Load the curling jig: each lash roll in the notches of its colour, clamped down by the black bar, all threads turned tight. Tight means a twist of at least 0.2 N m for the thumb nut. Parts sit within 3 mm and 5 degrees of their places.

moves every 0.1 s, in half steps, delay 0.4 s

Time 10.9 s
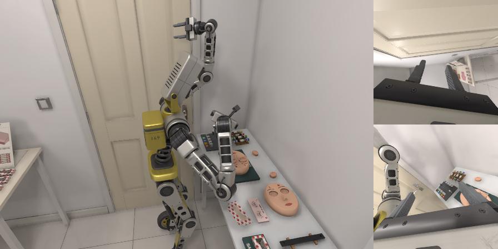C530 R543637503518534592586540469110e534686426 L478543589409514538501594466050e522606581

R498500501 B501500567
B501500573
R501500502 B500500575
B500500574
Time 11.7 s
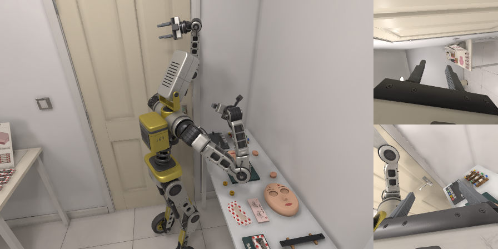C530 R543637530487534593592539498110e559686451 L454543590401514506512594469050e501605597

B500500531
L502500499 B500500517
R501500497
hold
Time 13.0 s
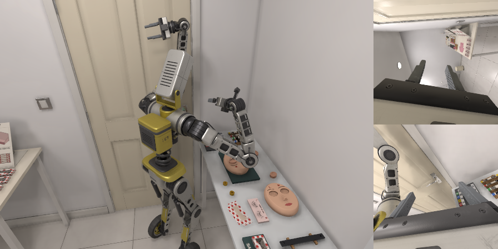C530 R540638548468534588590539518095e573686478 L439543587402515484519594472050e480605604

R571562556490536491500e492512501
R568562555488536492500e496510511
R565562552488536492500e498508516
R559564548488536492500e498510521
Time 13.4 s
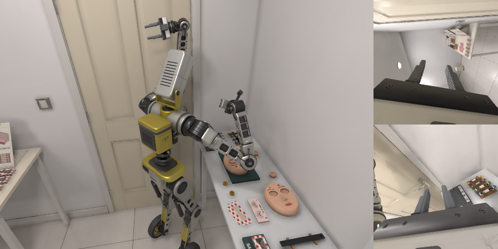C530 R552647557485539591594535501030e571689476 L439543587402515484519594472050e480605604

R553564544489536494500e498512529
R550564543487536495500e497514537
R545564541487534495500e495516544
R539564539488534497500
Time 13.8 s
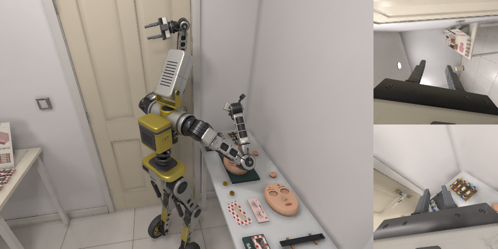C530 R566660569510547588592529474030e569691477 L439543587402515484519594472050e481605605

R536566536486536498500
R531566534487536499500
R525566532487534499500e495502544
R520568530487534499500e512480536
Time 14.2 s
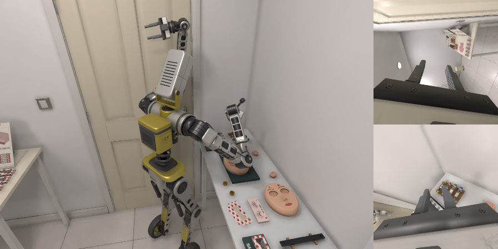C530 R577674578533554577584521449030e569694484 L439543587402515484519594472050e480605604

R515568528487534501500e531454534
R510570526486534504500e535442539
R507572521486534504500e524448548
R500576520487534506500e506468557
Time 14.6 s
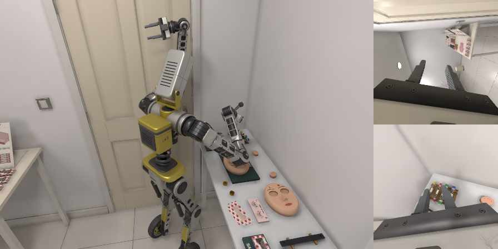C530 R584690587553561558566513426030e568695497 L439543587402515484519594472050e480605604

R495576518487532506500e491488559
R491572515489530505500e483500556
R490564511492524506500e481506546
R491556509494518505500e484502533
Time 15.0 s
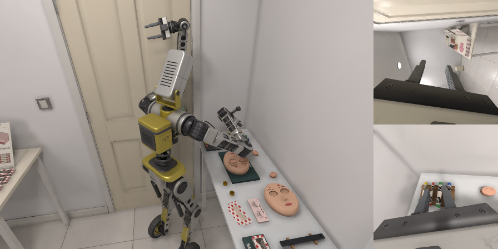C530 R587705592564567537544506411030e573686507 L439543587402515484519594472050e481605604

R494544505497512503500e490498522
R496530502498506501500e496498511
R498514501e500500504
R500504500
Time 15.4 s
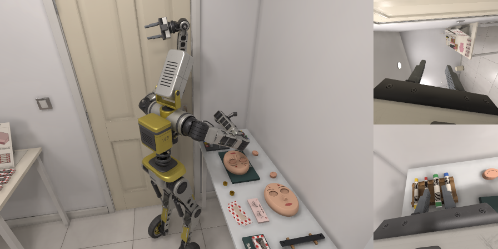C530 R585718595567571520527501404030e570686515 L439543587402514484519594472050e480605604

hold
R500500500
hold
hold
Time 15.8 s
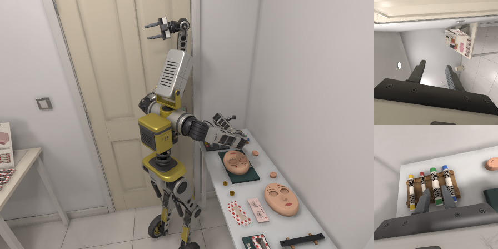C530 R584725595568572514521500402030e568686518 L439543587402514484519594472050e480605604

R510510502e504490500
R518522505501498502500e509482500
R527530506e511480500
R527532506e509482505
R525528506e507482506
R520522506e505484506
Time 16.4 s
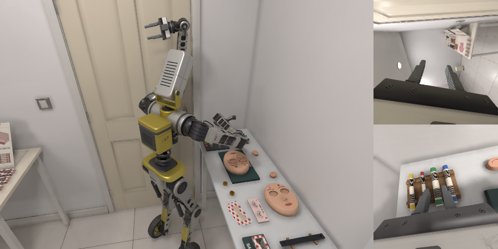C530 R585726596567572514521500402030e569685519 L439543587402515484519594472050e480605604

R512512503e502490505
hold
R500500500
hold
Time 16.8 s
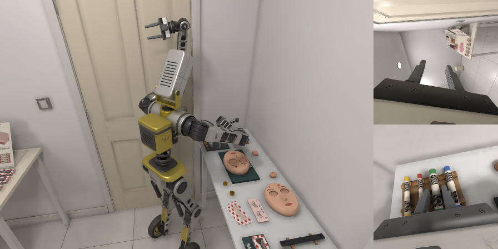C530 R591733597567573515522500402030e571680520 L439543587402515484519594472050e480605604

R500500500500500500497
hold
R500500500500500500497
hold
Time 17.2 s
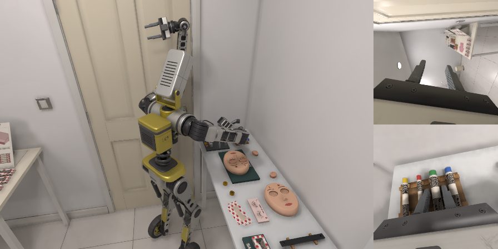C530 R592734597567573515522500402030e571680520 L439543587402515484519594472050e481605604

R500500500500500500497
hold
R500500500500500500497
hold
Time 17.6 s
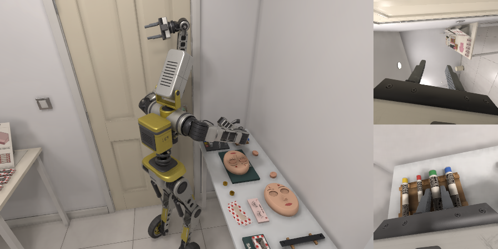C530 R592734597567573515522500402024e571680520 L439543587402515484519594472050e481605605

R500500500500500500497
hold
R500498500500500500497
R500486500e507484501
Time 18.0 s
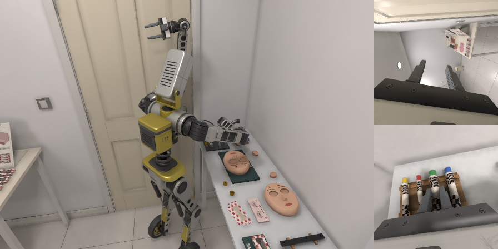C530 R592734597567573515522500402019e571680520 L439543587402515484519594472050e481605605

R498470501e513468505
R488448503e512464508
R473434503e509466509
R447438508500502500500e501456528
R421454514500504500500e491450548
R405468518498504501500e479454560
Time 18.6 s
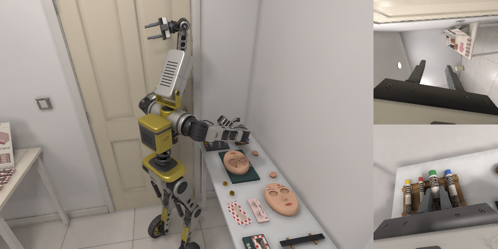C530 R592730597567573515522500402019e572676520 L439543587402514484519594472050e480605604

R403480517498506501500e469456564
R402492515500506500500e458464569
R402500515500506500500e452474565
R408506515e450480560
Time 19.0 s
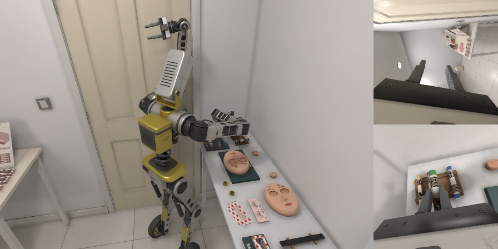C530 R576717600567573514520500402019e571665529 L439543587402515484519594472050e480605604

R419512514500504500500e449486553
R439524510e458500538
R459532507
R479532503
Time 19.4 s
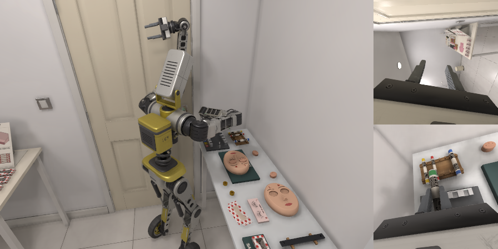C530 R558717603567573511516500401019e565660540 L439543587402515484519594472050e481605604

R495524502
R500514500
hold
R500500500
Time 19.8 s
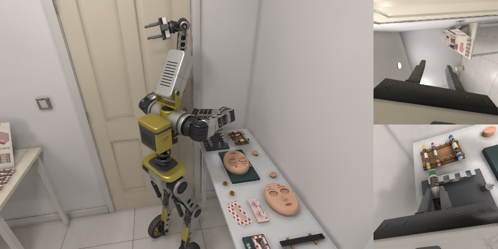C530 R546722605568573510515500401019e556660548 L439543587402515484519594472050e480605604

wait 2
R500510500500502500500
R500522500
R498530501
R498530501
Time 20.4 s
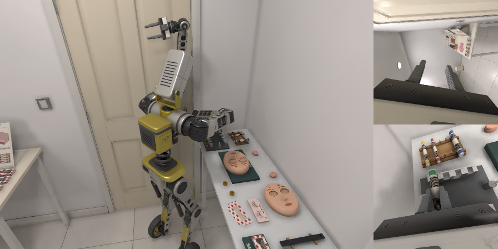C530 R546724605568573511515500401019e555662549 L439543587402515484519594472050e480605604

R500526500
R500522500
R500512500
R500504500
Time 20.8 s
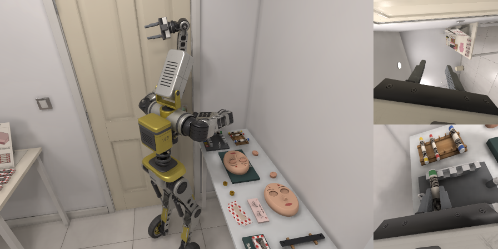C530 R546730605568573510514500401019e553665549 L439543587402515484519594472050e480605604

hold
hold
R500504500500500500510
R500504500500500500508
hold
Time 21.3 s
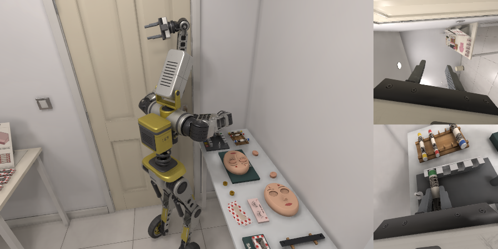C530 R546732605568573510514500401019e553666549 L439543586402515484519594472050e480605604

hold
R500492500
R500478500
R502458499
R504438498
